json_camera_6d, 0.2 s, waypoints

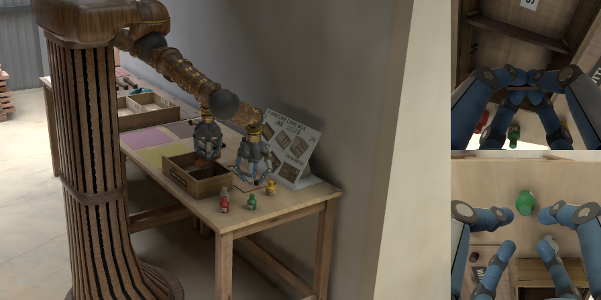R 117 123 2416, -1 92 39, -98 -9 19, 50, tips 0 -35 179, 35 0 179, 0 35 179, -35 0 179. L -82 32 2618, -1 92 39, -9 -39 92, 5, tips 0 12 177, 11 1 177, -1 -12 177, -13 -1 177. Base. Camera 2045, 1 -92 -39
{"right": {"position": [0.117, 0.123, 2.416], "rotation": [-0.211, 0.376, -0.902, -0.978, -0.090, 0.191], "gripper": 0.050, "thumb": [0.000, -0.035, 0.179], "index": [0.035, 0.000, 0.179], "middle": [0.000, 0.035, 0.179], "ring": [-0.035, 0.000, 0.179]}, "left": {"position": [-0.082, 0.032, 2.618], "rotation": [-0.996, 0.021, -0.086, -0.087, -0.388, 0.918], "gripper": 0.005, "thumb": [0.000, 0.012, 0.177], "index": [0.011, 0.001, 0.177], "middle": [-0.001, -0.012, 0.177], "ring": [-0.013, -0.001, 0.177]}, "base": [0.000, 0.000, 0.000]}

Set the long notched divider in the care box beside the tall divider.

{"right": {"position": [0.116, 0.122, 2.415], "rotation": [-0.219, 0.376, -0.900, -0.976, -0.094, 0.197], "gripper": 0.051, "thumb": [0.000, -0.035, 0.179], "index": [0.035, 0.000, 0.179], "middle": [0.000, 0.035, 0.179], "ring": [-0.035, 0.000, 0.179]}, "left": {"position": [-0.087, 0.044, 2.602], "rotation": [-0.997, 0.021, -0.080, -0.081, -0.383, 0.920], "gripper": 0.000, "thumb": [-0.002, -0.003, 0.168], "index": [-0.010, -0.006, 0.163], "middle": [0.006, 0.010, 0.163], "ring": [0.010, 0.011, 0.161]}, "base": [0.000, 0.000, 0.000]}
